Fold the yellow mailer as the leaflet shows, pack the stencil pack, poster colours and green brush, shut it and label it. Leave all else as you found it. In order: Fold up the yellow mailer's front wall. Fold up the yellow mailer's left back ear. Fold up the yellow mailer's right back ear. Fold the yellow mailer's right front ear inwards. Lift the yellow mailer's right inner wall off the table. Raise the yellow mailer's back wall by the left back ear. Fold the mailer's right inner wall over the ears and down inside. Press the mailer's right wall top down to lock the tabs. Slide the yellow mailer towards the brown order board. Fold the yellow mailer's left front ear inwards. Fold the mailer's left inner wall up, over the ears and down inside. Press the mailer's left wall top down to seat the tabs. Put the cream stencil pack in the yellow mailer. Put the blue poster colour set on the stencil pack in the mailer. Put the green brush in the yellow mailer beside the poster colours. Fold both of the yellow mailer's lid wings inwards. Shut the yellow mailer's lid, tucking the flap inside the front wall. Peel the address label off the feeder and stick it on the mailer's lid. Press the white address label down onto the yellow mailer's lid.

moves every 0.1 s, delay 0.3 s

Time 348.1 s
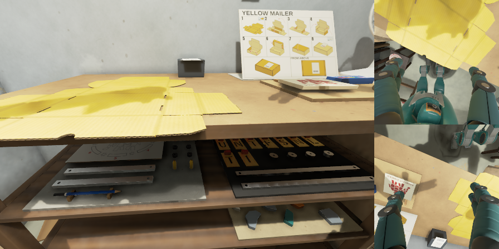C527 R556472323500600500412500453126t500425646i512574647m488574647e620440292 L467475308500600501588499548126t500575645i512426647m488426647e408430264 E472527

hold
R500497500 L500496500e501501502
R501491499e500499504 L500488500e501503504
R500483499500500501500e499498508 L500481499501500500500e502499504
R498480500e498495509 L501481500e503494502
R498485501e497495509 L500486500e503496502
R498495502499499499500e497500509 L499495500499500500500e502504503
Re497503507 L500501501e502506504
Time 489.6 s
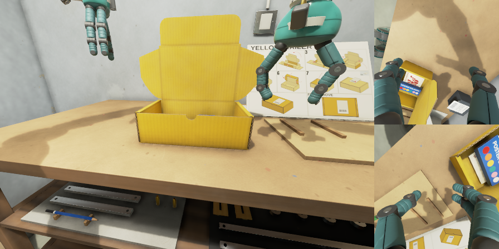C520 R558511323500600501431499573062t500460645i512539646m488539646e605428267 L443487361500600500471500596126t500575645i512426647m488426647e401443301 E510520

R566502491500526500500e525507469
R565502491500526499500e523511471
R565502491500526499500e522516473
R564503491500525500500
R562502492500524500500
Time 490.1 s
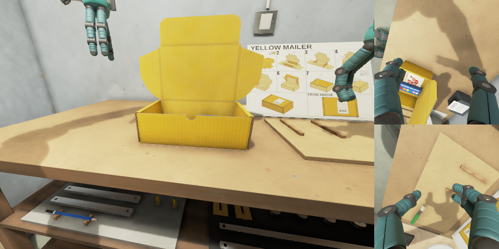C520 R595512317499600500475499597062t500460645i512539646m488539646e621432249 L443487361500600500471500596126t500575645i512426647m488426646e401443301 E510520

R555501493500521499500
R544501494500517499500
R525501496500510499500
R508500499
hold
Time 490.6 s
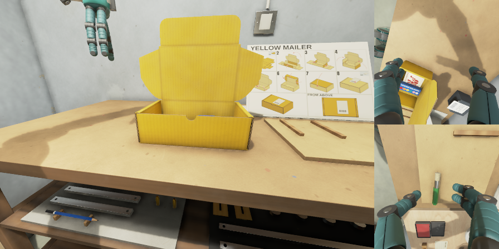C520 R628513312500600500519500598062t500460645i512539646m488539646e628439239 L443487361500600500471500596126t500575645i512426647m488426646e401443301 E510520

hold
hold
R500510500t500504500i500496500m500496500
R500519501500501500500t500505500i500495500m500495500
R500523501t500505500
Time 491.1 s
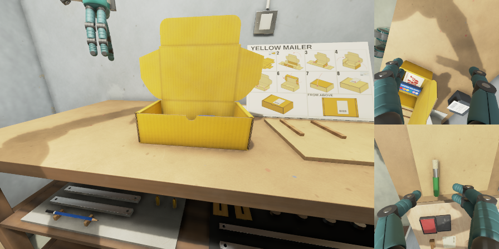C520 R632513311500600500525500597062t500460645i512539646m488539646e629439239 L443487361500600500471500596126t500575645i512426647m488426646e401443301 E510520

R500523500t500505500i500495500m500495500
R500522500t500505500i500496500m500495500
R499520500t500505500i500495500
R500518500t500505500i500496500m500496500
R500517500t500505500i500496500m500496500
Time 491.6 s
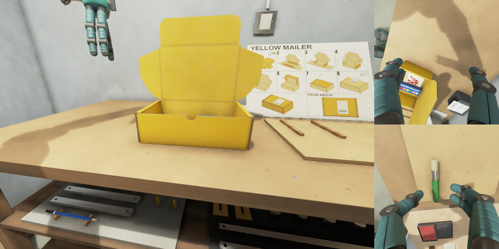C520 R632524311500600500526500597049t500466645i512533646m488533646e629442241 L443487361500600500471500596126t500575645i512426647m488426646e401443301 E510520

R500515500t500505500i500496500m500496500
R500513500t500505500i500496500m500496500
R500507500t500505500i500496500m500496500
Rt500505500i500496500m500496500
R500500500t500505500i500496500m500496500
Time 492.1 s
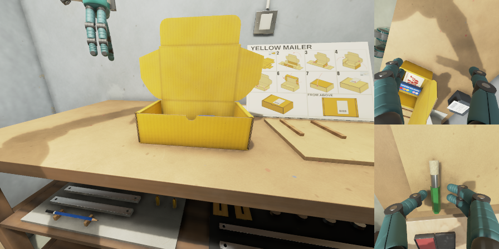C520 R632533311501600500526500597036t500474645i512527646m488527646e629445244 L443487361500600500471500596126t500575645i512426647m488426646e401443301 E510520

Rt500505500i500496500m500496500
Rt500505500i500496500m500496500
Rt500505500i500496500m500496500
Rt500505500i500496500m500496500
Rt500501500i500496500m500496500
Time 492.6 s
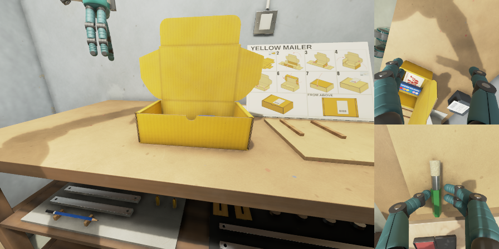C520 R632534311501600500526500597023t500481645i512521646m488521646e629445244 L443487361500600500471500596126t500575645i512426647m488426646e401443301 E510520

Rt500504498i500498499m500498499
Rt500509496i500494498m500494498
Rt500515493i500491496m500491496
Ri500490496m500490496
R500498500t500514494i500489496m500489496
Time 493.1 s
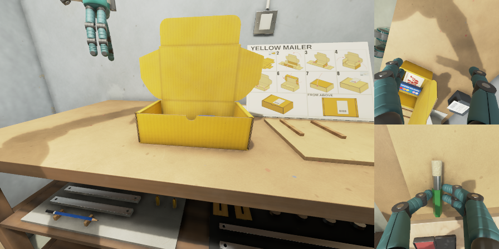C520 R632534311501600500526500597017t500484645i512519646m488518646e629445244 L443487361500600500471500596126t500575645i512426647m488426646e401443301 E510520

R500487500
R499474501
R496465502
R493462504
R488464507e495487502
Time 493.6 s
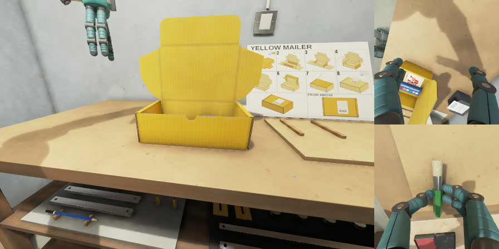C520 R632528311501600500526500597015t500486645i512518646m488518646e629444242 L443487361500600500471500596126t500575645i512426647m488426646e401443301 E510520

R485470509499501500500
R490482506
R497494502
hold
hold
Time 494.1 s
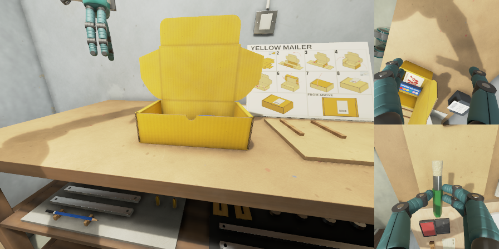C520 R626512315500600500526500597015t500486645i512518646m488518646e627438242 L443487361500600500471500596126t500575645i512426647m488426646e401443301 E510520

R494500501500486500500
R489499503500473500500
R486499503500465500500
R485499504500462500500
R484499504499461500500e497499506
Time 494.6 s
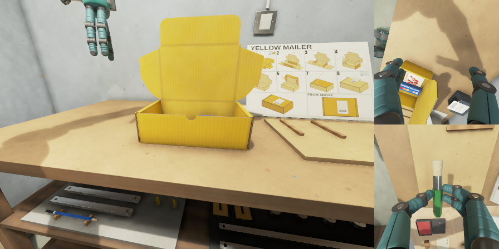C520 R624511315500600500506500600015t500486645i512518646m488518646e627439243 L443487361500600500471500596126t500575645i512426647m488426647e401443301 E510520

R482498504499460500500e496496505
R478498505500460500500e496497507
R472499506500462500500e495499510
R458499508499468500500e490496517
R444499511499475501500e485494523
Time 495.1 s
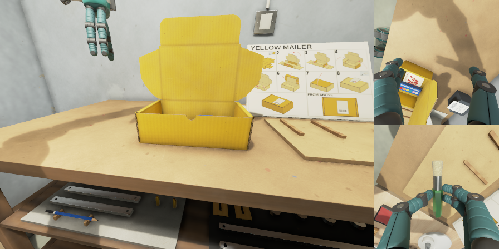C520 R614510318500600500437500577015t500486645i512518646m488518646e625438246 L443487361500600500471500596126t500575645i512426647m488426647e401443301 E510520

R437499512500483501500e481493527
R435500511500490500500e477494530
R435500512500493500500e472493532
R436501512500493500500e469494532
R436500512500493500500e466496532
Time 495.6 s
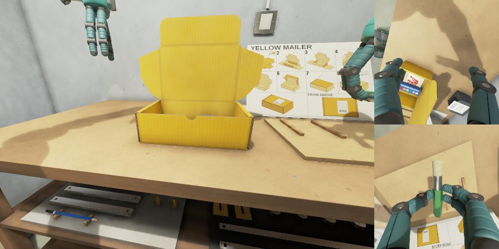C520 R584510323500600500410500544015t500486645i512518646m488518646e616435259 L443487361500600500471500596126t500575645i512426647m488426646e401443301 E510520

R436500512500493500500e463498531
R435501512500493501500e459500530
R435500512501493501500e457501527
R436500512501492500500e453502525
R436499512500492500500e449504523
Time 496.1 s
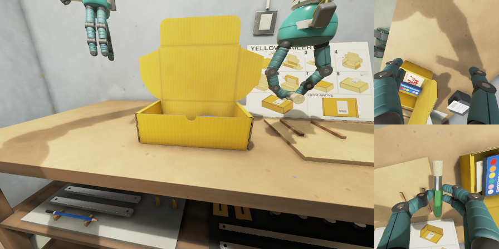C520 R548510330500600499405500531015t500486645i512518646m488518646e596433277 L443487361500600500471500596126t500575645i512426647m488426646e401443301 E510520

R436500512500493500500e447508520
R439501513501493500500e447509515
R445503514501495501500
R452502516501497501500
R463504516
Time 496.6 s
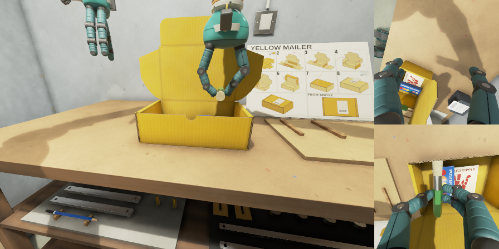C520 R513510337501600499402501518015t500486645i512518646m488518646e567436289 L443487361500600500471500596126t500575645i512426647m488426647e401443301 E510520

R473505515
R485503509
hold
hold
hold
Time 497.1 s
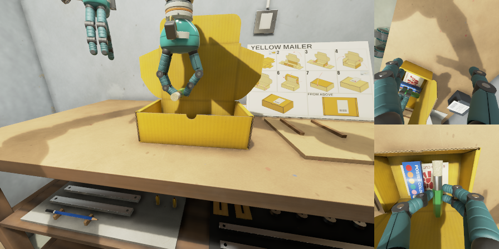C520 R495512345500600500401500515015t500486645i512518646m488518646e546445292 L443487361500600500471500596126t500575645i512426647m488426646e401443301 E510520

R501516503500499500500e498506501
R501532504
R501541503
R500540501
R500532500
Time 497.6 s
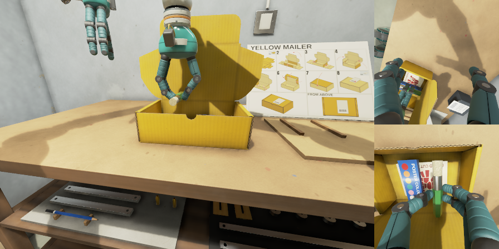C520 R495519346500600500401500514015t500486645i512518646m488518646e545448293 L443487361500600500471500596126t500575645i512426647m488426646e401443301 E510520

R500521500
R500511500
hold
hold
hold
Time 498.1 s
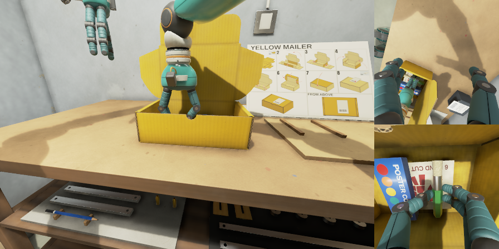C520 R495533346500600500401500514015t500486645i512518646m488518646e545457294 L443487361500600500471500596126t500575645i512426647m488426647e401443301 E510520

Rt500507498i500495499m500495499 Lt500491500i500508500m500509500
R500503500t500501500i500499500m500499500 Lt500487500i500512500m500512500
R500502500t500498500i500501500m500501500 Lt500489500i500511500m500511500
Rt500497500i500503500m500503500 Lt500492500i500511500m500511500
R500501499t500496500i500504500m500504500 Lt500494500i500511500m500511500
R500498499t500490500i500508500m500508500 Lt500494500i500511500m500511500
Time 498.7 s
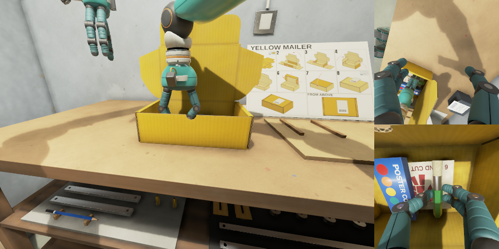C520 R495533346500600500401500514018t500484645i512519646m488519646e545457294 L443487361500600500471500596108t500563646i512437647m488438647e401443301 E510520

R500483500t500488501i500510501m500509501e499486498 Lt500494500i500511500m500511500
R500467500t500492501i500506501m500505501 Lt500493500i500511500m500511500
R500457500t500497500i500500501m500501500 Lt500492500i500511500m500511500
R504456499500498500500m500499500 Lt500492500i500511500m500512500
R521458495500490500500 Lt500492500i500512500m500512500
